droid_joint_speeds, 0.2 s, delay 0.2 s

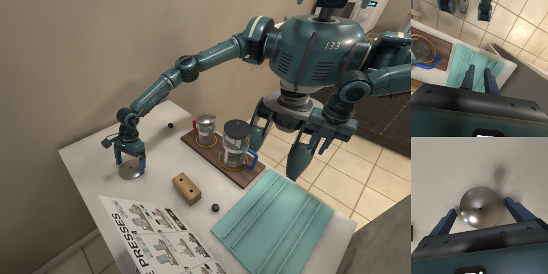R joints 76 35 -98 28 -75 53 -18, 657 -433 825, 33 5 -94, 14 -99 -1, 110. L joints 126 38 -124 126 -71 67 -107, 348 141 1000, -1 0 -100, 4 100 0, 22. Torso joints 404. Base. Camera 873 79 1424, -60 -41 -68, -56 83 0

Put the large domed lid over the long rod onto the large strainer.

[-0.01, -0.01, 0.00, -0.02, 0.01, 0.00, -0.01, 0.00, 0.00, 0.00, 0.00, 0.00, 0.00, 0.00, 0.00, 0.80, 0.000, 0.000, 0.000, 0.00]
